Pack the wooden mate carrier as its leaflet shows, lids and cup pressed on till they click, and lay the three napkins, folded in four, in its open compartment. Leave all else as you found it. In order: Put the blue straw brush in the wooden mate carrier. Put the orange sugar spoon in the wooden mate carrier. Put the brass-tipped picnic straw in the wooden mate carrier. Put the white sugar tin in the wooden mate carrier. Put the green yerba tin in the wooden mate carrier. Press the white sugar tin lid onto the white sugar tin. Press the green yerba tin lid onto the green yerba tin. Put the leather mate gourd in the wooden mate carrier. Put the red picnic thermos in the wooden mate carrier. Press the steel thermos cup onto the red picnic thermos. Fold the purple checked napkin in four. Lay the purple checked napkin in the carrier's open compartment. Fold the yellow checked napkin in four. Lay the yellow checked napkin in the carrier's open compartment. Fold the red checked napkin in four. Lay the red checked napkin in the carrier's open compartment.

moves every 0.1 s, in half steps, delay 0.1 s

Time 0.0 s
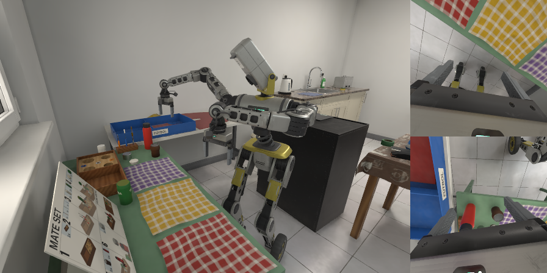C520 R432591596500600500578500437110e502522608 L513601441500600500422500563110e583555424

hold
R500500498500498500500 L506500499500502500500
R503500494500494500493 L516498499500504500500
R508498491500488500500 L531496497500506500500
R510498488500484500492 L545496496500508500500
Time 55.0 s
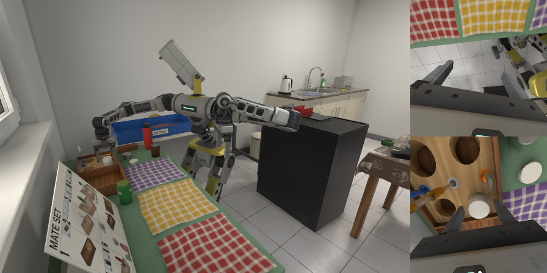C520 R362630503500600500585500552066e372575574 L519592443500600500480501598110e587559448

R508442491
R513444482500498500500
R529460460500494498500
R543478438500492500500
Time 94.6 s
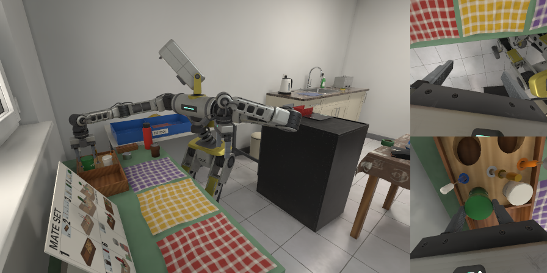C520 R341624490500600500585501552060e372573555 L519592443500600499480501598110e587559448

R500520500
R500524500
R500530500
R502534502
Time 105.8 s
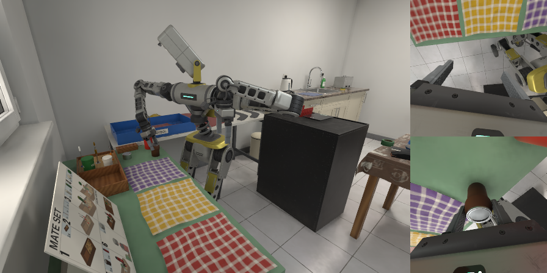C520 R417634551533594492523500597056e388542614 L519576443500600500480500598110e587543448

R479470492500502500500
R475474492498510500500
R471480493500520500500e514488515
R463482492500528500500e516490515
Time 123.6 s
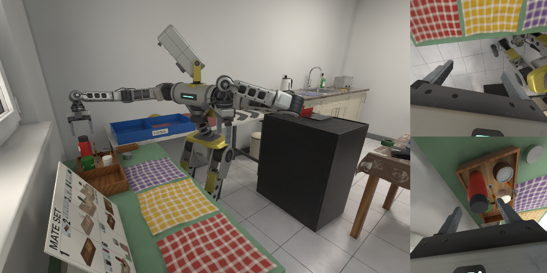C520 R325597519515594470589500545080e372553582 L519576443500600500480500598110e587543448

R572502543517496509500
R582520544519494509500
R584524545517494509500
R584526545517494507500
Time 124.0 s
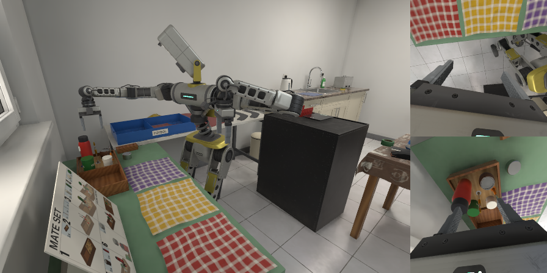C520 R339594528509598481588501548080e376550596 L519576443500600500480500598110e587543448

R582528542517494507500
R578538540515494507500
R573550537513496506500
R562566531510498504500
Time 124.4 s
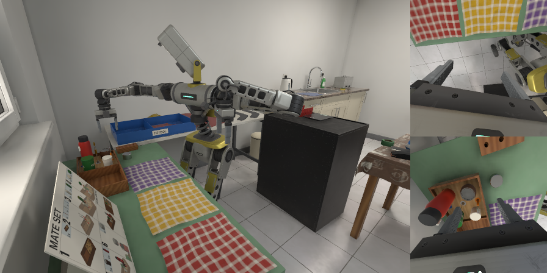C520 R359602538503600494586501552080e383545609 L519576443500600500480500598110e587543448

R551576525506500501500
R539578521504500501500
R534576516504500503500
R526568513
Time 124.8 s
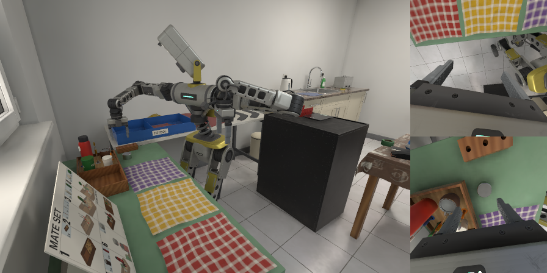C520 R369618543501600499585500552080e385545611 L519576443500600500480500598110e587543448

R517558507502500500500
R510554504
R506554503
R502552502
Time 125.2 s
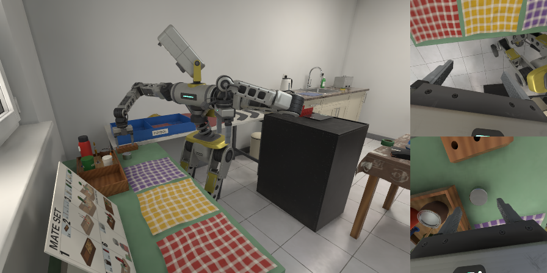C520 R373631544500600500585500552080e383548609 L519576443500600500480500598110e587543448

R500552500
R498550498
R500548500
R500538500
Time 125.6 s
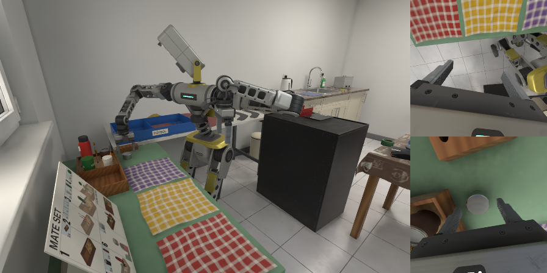C520 R373641544500600500585500552080e382551607 L519576443500600500480500598110e587543448

R500526500
R500512500
hold
hold
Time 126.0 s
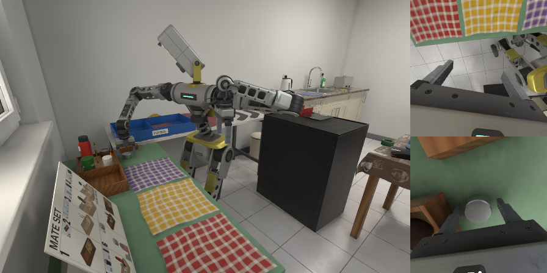C520 R373647544500600500585500552080e381554605 L519576443500600500480500598110e587543448

R500500500500500500460
R500500500500500500460
R500500500500500500460
R500500500500500500490
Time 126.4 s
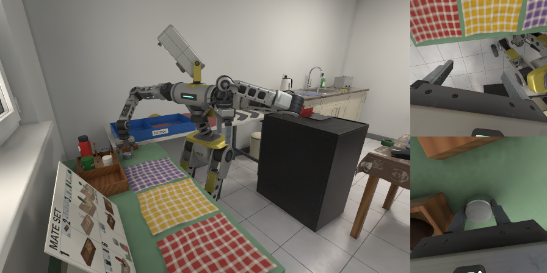C520 R373647544500600500585500552053e381554605 L519576443500600500480500598110e587543448

R500500500500500500490
R500500500500500500490
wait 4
R500488500
R500476500
R500460500
R500446500
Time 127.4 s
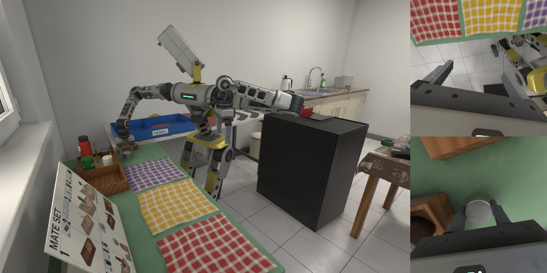C520 R373645545500600500585500552053e382553606 L519576443500600500480500598110e587543448

R498428500
R500420500
R498414498
R493414495
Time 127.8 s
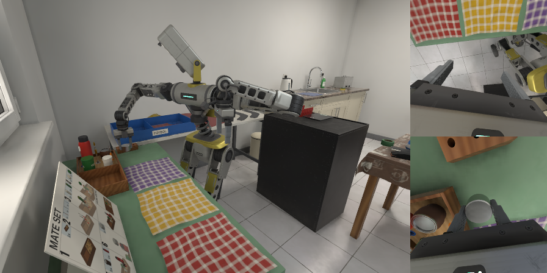C520 R373628544500600500585500552053e385545611 L519576443500600500480501598110e587543448

R476418486
R459424477
R447428469
R441432464
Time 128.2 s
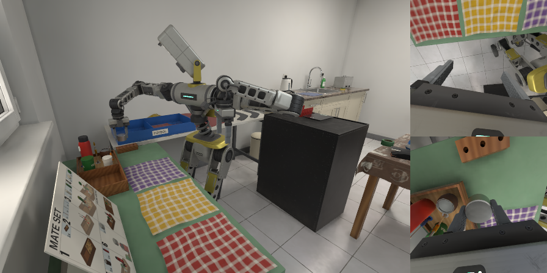C520 R368612542500600500585500552053e385545611 L519576443500600500480501598110e587543448

R437434463
R437436463e470512450
R438444461e471506444
R438454459
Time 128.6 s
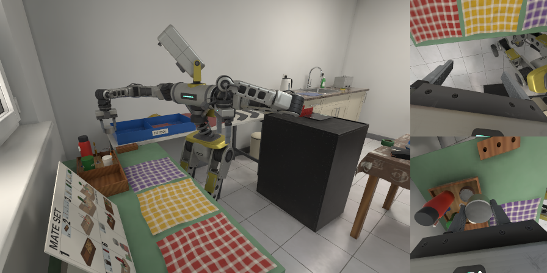C520 R353596533501600500585499552053e377549598 L519576443500600499480501598110e587543448

R438474459
R438488457
R438496457
R438500457
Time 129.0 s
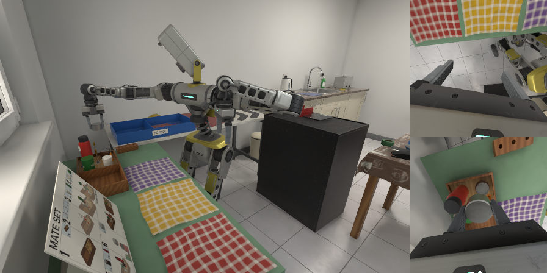C520 R341591525501600500585499552053e373551587 L519576443500600499480501598110e587543448

R446504460
R455506468
R467514478
R478520486
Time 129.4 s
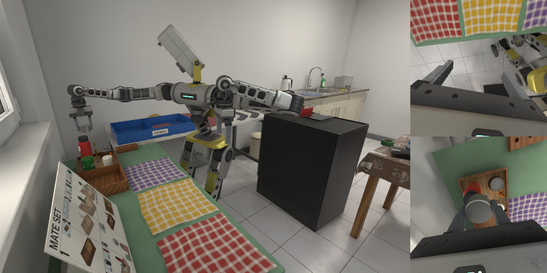C520 R329591516501600500585499552053e370551572 L519576442500600499480501598110e587543448

R489522494
R496522497
R500514500
hold
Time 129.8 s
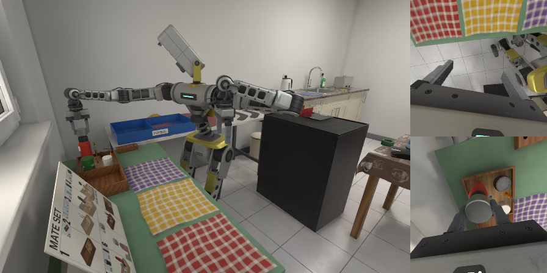C520 R326596515500600500585500552053e370553571 L519576443500600499480501598110e587543448

hold
hold
R500504500
R500508500
R500510500
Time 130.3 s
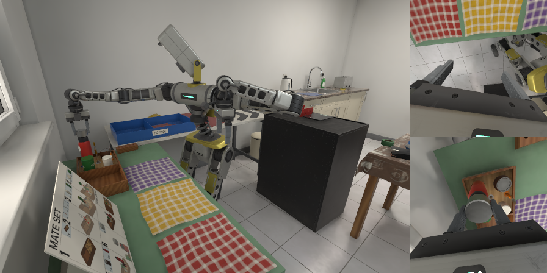C520 R326596515500600500585500552053e370553571 L519576443500600500480500598110e587543448

R500510500
R500512500
R500512500
R500514500
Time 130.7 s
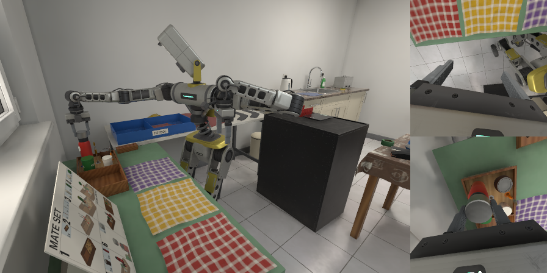C520 R326599515500600500585500552053e371554571 L519576443500600500480500598110e587543448

R500514500
R500514500
R500514498
R500514500
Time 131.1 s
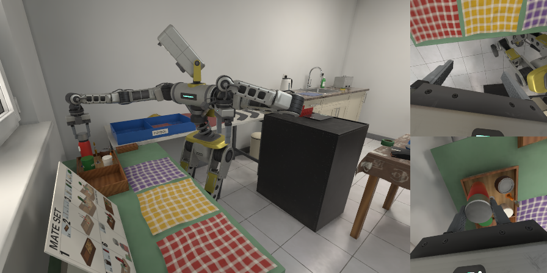C520 R326602515500600500585500552053e371555571 L519576443500600500480500598110e587543448

R500516500
R500522500
R500528500
R500534500
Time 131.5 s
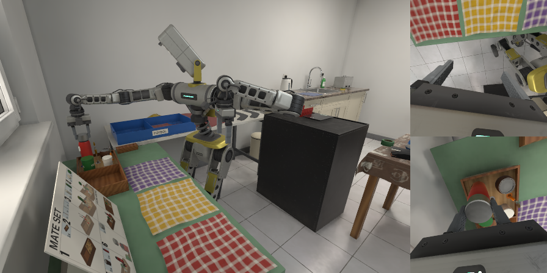C520 R326603515500600499586501552053e371555571 L519576443500600499480501598110e587543448

R500540500
R500546500
R500550500
R500552500
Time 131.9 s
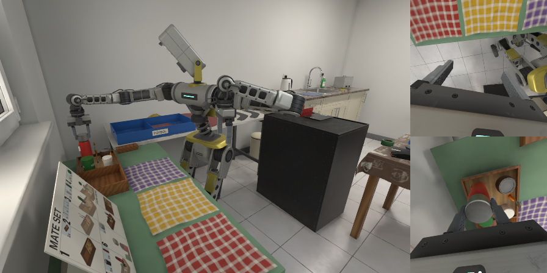C520 R326603515499600499586501552053e371555571 L520576443500600499480501598110e587543448

hold
hold
R500544500
R500536500
R500528500
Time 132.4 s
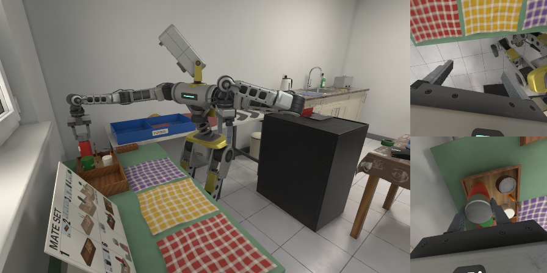C520 R326603515499600499586501552053e371556571 L520576443500600499480501598110e587543448

R500518500
R500510502
R502502502
R502494502
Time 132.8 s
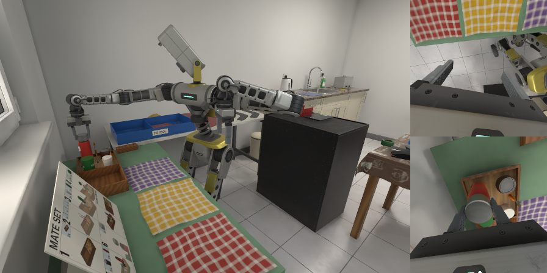C520 R326603515500600499585501552053e371555571 L519576443500600500480500598110e587543448

R502488502
R502488500
hold
hold
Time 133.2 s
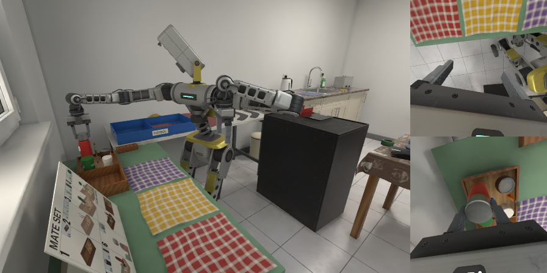C520 R326601515500600500585500552053e371555571 L519576442500600499480501598110e587543448

hold
R502500500
R502504500
R502506500
R502506502500500498525
R502504502
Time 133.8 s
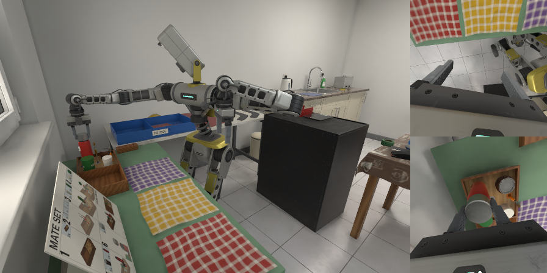C520 R326603515500600500585500552058e371555572 L519576443500600500480500598110e587543448

hold
hold
hold
hold
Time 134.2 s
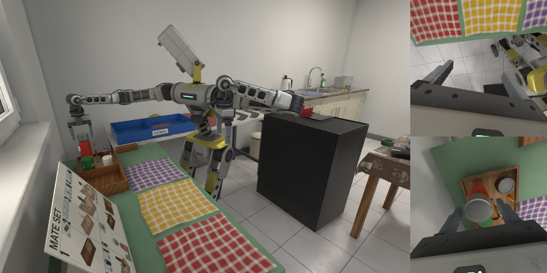C520 R327603515500600500585500552078e371555571 L519576443500600500480500598110e587543448

hold
hold
R500490500 L492506499500498500500
R500480500 L482514499500496500495
R500466500 L468526497500496500500
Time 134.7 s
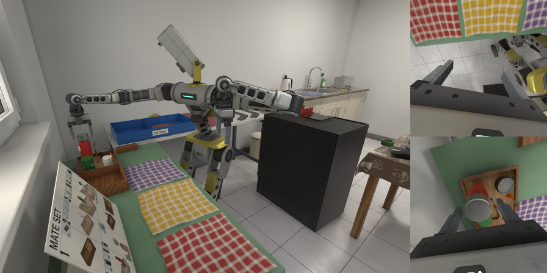C520 R327601515501600500585500552078e371555571 L518577442500600500479500598110e587543447

R500456500 L458534497500494500496
R504450499 L451538500500492500500
R512456500502498500497 L451538504500492500494
R526468500502490500500 L452538510500492500500
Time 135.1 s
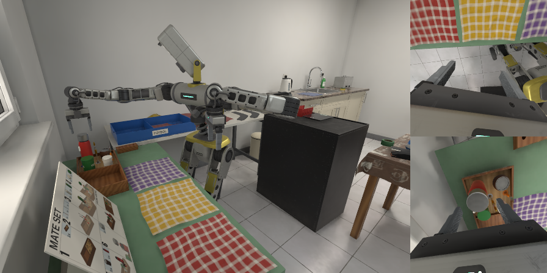C520 R327592515500600500585500552077e370552571 L509584442501600500474500597095e580543441

R540480503500480498494 L450540518502492498493
R558496504501472496500 L448544530502492498500
R574508505501468494495 L445546537500492498492
R583512504501466494500 L446546542501492496500
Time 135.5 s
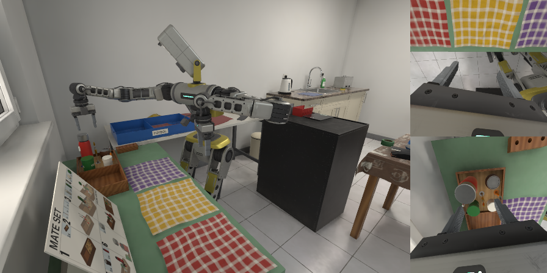C520 R340589515502600501574498568064e371552577 L496595448502600501467500595080e564547430

R584512504501466494495 L444546541503490496492
R584514504501466494500 L444548541503490496500
R584514504501464494494 L444548543502492498493
R584516504501464494500 L446548543502492498500
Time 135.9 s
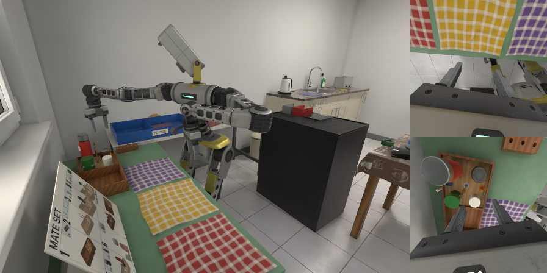C520 R358592516505600503553495584053e372553583 L484605458505600503461500592065e546553424

R582516506501464494496 L448548544503492496494
R582520508501466492500 L454544543501492496500
R580526510499466492500 L463540540500494498496
R579536515498468487500 L476534534502494498500
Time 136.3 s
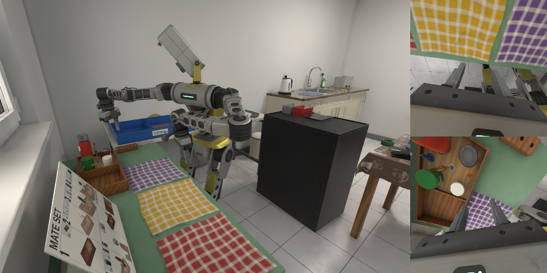C520 R376596518508600505529493595049e373554586 L474615467508600504456500590055e529561424

R578542519498468486496e506500515 L482526531502496498497
R578546519501468484500 L487524530502496498500
R576546519499468484500 L489524529502498498496
R576548521499468484500 L491526531501498496500
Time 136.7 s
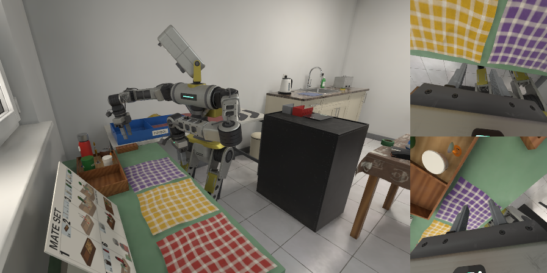C520 R391605521517598507508492599045e374555589 L471620473509599506453499588048e524565425

R575548523499468484496 L491526531501496496497
R576546521499468484500 L491524531
R576546521498468486500 L491524531502498498497
R573548523498470486500 L491526531503496496500
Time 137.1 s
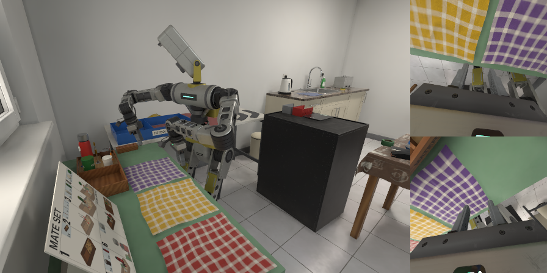C520 R407615526526596511483493598041e375558590 L469625479512599507452500587042e517569427

R573548523500470486496 L491526531501496496496
R573546523500468486500 L491524527500498498500
R570544520498470486500 L494524523502498498500
R559542520498474486500 L497522520502496498500
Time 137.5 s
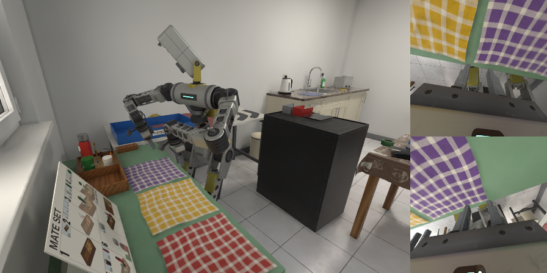C520 R425626531533592519457497590037e376567586 L467631486514599508449500586038e511575431

R548540518500478490500 L497522518
R540540517501488494500 L499528518
R534540514500496498500 L503534517500500500497
R530542515 L506536513
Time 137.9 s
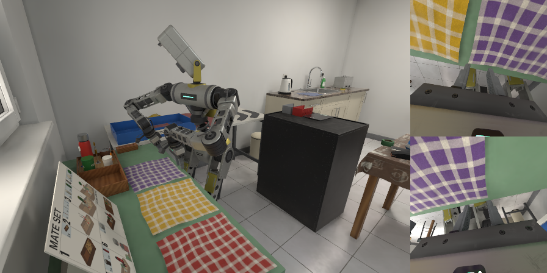C520 R434634535536590523448500585037e377572584 L467637490515599509448500585038e510578433

R528542517 L507536509e501510506
R524538514 L509532508
R520534512 L507528505
R513526508 L506522501
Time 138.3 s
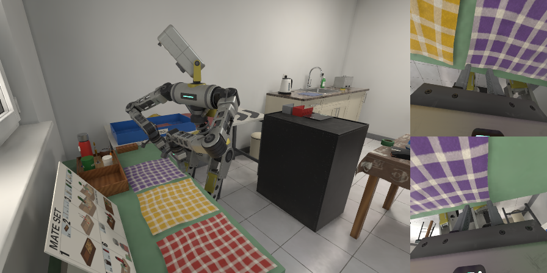C520 R440644538536591522448500585037e380578583 L469645492515599509448500585035e510581435

R505516505 L504516501
R502512500 L502512500
R500512500 L500510500
R500510500 L498510500
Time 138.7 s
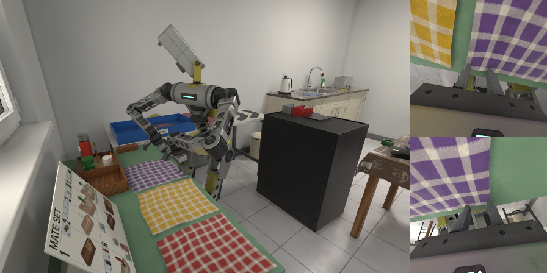C520 R441647539536591522448500585037e380579583 L469648492515599509448500585035e511583436

R500510500 L500510500
L500506500
hold
R500502500500500500497
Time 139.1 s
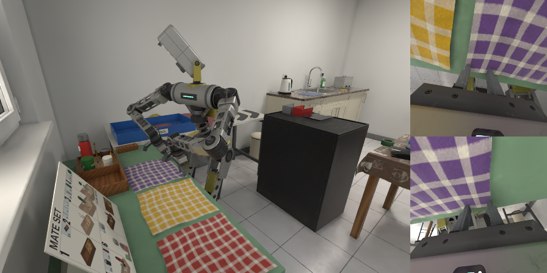C520 R441648539536591522448500585037e380580583 L469649492514599509448500585035e511583436

hold
hold
hold
R500502498500500500497 L500502502500500498495
R501502496500500500490 L497502504500500498490
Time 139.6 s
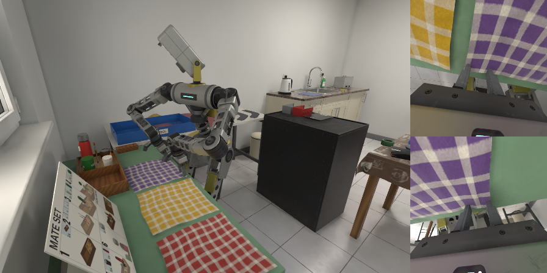C520 R441648539536591522448500585031e380580583 L469649492515599509448500585032e511583436

R503502494 L497502506
R503502494500500500497 L497502506500500500496
R503502494
R503502494500500500494 L497502506500500500495
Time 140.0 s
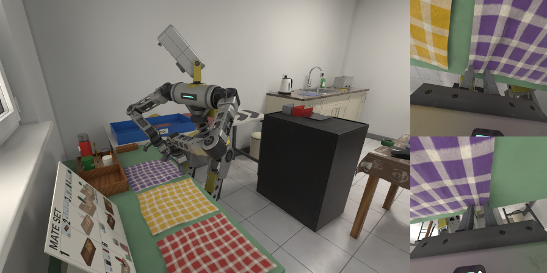C520 R441648538536590523448500585021e381580582 L468649493515598509448500585022e510583437

R503502494 L497502506
R503502494500500500496 L497502506500500500495
R503502494 L497502506
R503502494498500500494 L497502506500500500494
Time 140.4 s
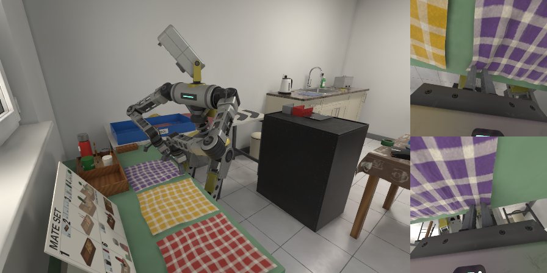C520 R442648537536590523448500585012e381581581 L468649494515599509448500585012e508584437

R503502492498500500494 L497502508500500500494
R503502492500500500495 L497502508500500500495
L497502506
hold
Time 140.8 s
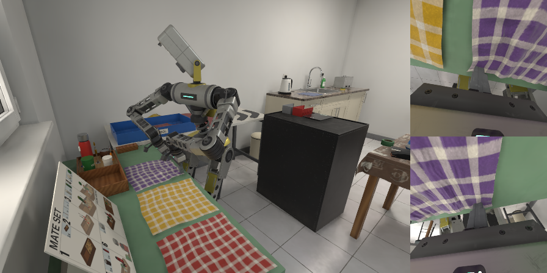C520 R443648535536590523448500585000e381582580 L467649495515599509448500585000e507584438

R500502498
hold
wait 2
R498496500 L500496500
R498490498 L498490500
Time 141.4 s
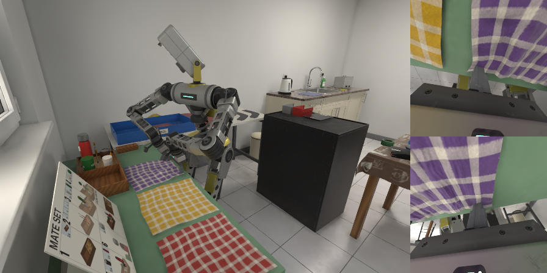C520 R443648535536590522448500585000e381582580 L467648495515599509448500585000e507584438

R498484498 L498484500
R498482500 L498482500
R496484499 L498484498
R496488497 L498486498
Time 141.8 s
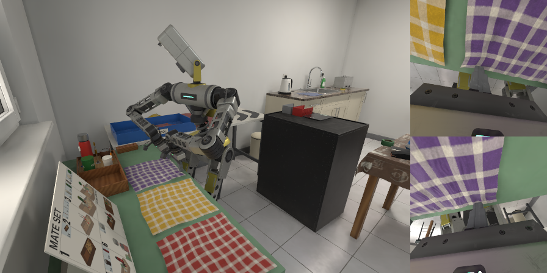C520 R442644535536590522448500585000e380581580 L467645495515599509448500585000e507583437

R500492498
hold
R500500500
hold
R500500500500500500530 L500500502500500500530
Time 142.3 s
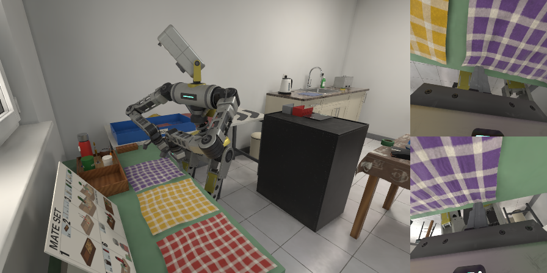C520 R442643535536590522448500585000e380580580 L467644495515599509448500585000e507583437

R502502500 L497502506
R502506500500500500540 L495504507500500500540
R502508500500500500534 L494506509500500500534
R504506499500500500520 L496508510500500500517
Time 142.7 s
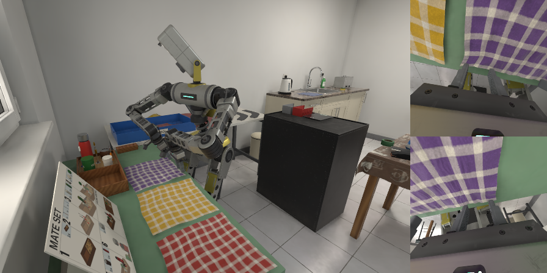C520 R442644535536590522448500585063e380581579 L466644496515599509448500585064e505583438

R502508498 L497508508
R500510500 L497508504
R500510502 L500510502
R500510500 L500510500
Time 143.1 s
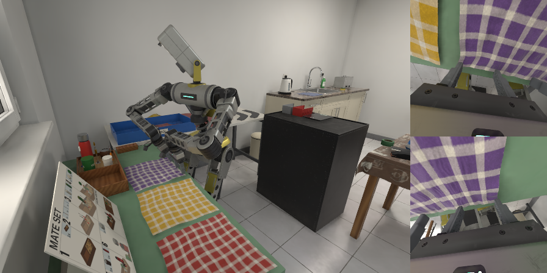C520 R443646535536590522448500585069e381582579 L465646497515599509448500585070e505585439

R500510500 L500510500
R500510500 L500510500
R500510500 L500510500
R500508500 L500510500
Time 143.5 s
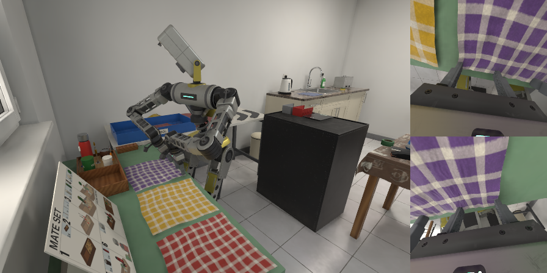C520 R443648535536590522448500585069e381582579 L465648497515599509448500586070e505585440

R500508500
hold
hold
R500508500500500500495 L500506500500500500495
hold
